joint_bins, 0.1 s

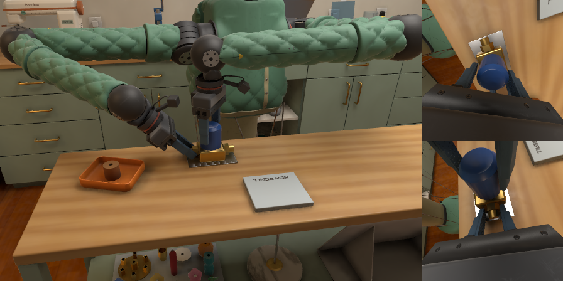R joints -40 97 34 127 128 -53 -59, 568 -339 27, 7 71 -70, 100 -10 0, 32. L joints 100 2 -91 100 100 -87 152, 572 -285 72, 0 0 -100, 80 -60 0, 65. Torso joints 473. Base. Camera 1342 -480 478, -85 22 -47, 25 97 -1

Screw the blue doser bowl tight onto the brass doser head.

128 128 128 128 128 128 128 41 128 128 128 128 128 128 129 102 128 128 128 128
